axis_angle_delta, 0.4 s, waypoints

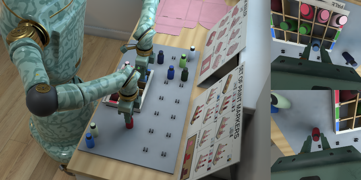R 495 -265 75, 0 0 -100, 0 100 0, 30. L 489 -24 81, 0 0 -100, 0 100 0, 32. Base. Camera 718 -927 983, -19 65 -74, 96 28 -1

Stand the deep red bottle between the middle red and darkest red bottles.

right position: 0.0 0.0 0.6; rotation: 0.38 0.80 -0.46 0.4; gripper: 1.7
left position: 0.0 0.0 0.4; rotation: -0.68 -0.74 0.01 0.6; gripper: 3.6
base: 0.0 0.0 0.0
